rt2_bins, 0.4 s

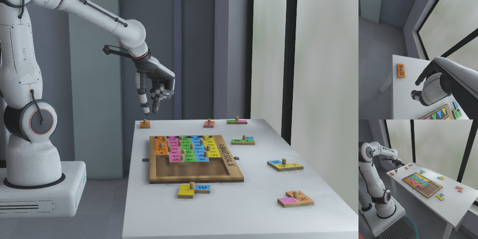R 396 337 85, 0 -4 -100, 60 80 -3, 7, tips 22 45 177, 22 87 178, 9 62 105, -14 57 94, -30 55 84. Base. Camera 384 -1474 448, 6 97 -22, 100 -6 0

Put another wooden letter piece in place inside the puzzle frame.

0 114 194 117 130 126 148 240 128 128 128 128 128 128 128 128 128 128 128 128 128 128 128 128 128 128
